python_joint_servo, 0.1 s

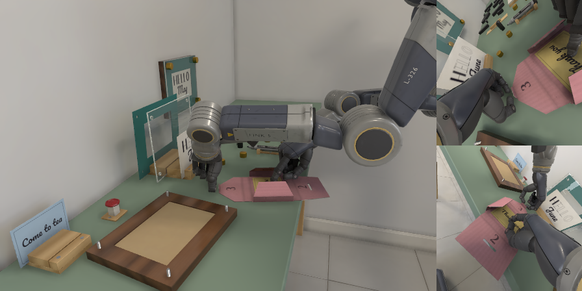R joints 27 -14 -60 96 -8 -46 -7, 358 59 823, 9 7 -99, 80 59 11, 0, tips 33 78 95, 29 110 121, 6 40 64, -10 38 58, -22 38 55. L joints 3 29 7 60 32 -79 -84, 542 159 821, 6 4 -100, -35 94 2, 1, tips 17 -35 107, 18 -59 108, 6 -43 74, -10 -40 67, -21 -39 60. Torso joints 668. Base. Camera 257 795 1201, 36 -86 -35, -93 -37 -4
right.servo_j([0.478, -0.244, -1.040, 1.684, -0.132, -0.803, -0.115])
right.gripper.move(0.000)
right.move_thumb(0.033, 0.078, 0.095)
right.move_index(0.029, 0.110, 0.121)
right.move_middle(0.006, 0.040, 0.064)
right.move_ring(-0.010, 0.038, 0.058)
right.move_little(-0.022, 0.038, 0.055)
left.servo_j([0.050, 0.502, 0.125, 1.055, 0.555, -1.384, -1.462])
left.gripper.move(0.001)
left.move_thumb(0.017, -0.035, 0.107)
left.move_index(0.018, -0.059, 0.108)
left.move_middle(0.006, -0.043, 0.074)
left.move_ring(-0.010, -0.040, 0.067)
left.move_little(-0.021, -0.039, 0.060)
torso.move(0.668)
base.move(0.000, 0.000, 0.000)

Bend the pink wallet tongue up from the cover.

right.servo_j([0.489, -0.226, -1.065, 1.671, -0.141, -0.827, -0.092])
right.move_index(0.028, 0.108, 0.122)
right.move_ring(-0.010, 0.037, 0.059)
right.move_little(-0.022, 0.038, 0.054)
left.servo_j([0.044, 0.480, 0.124, 1.069, 0.558, -1.373, -1.463])
left.move_thumb(0.018, -0.035, 0.107)
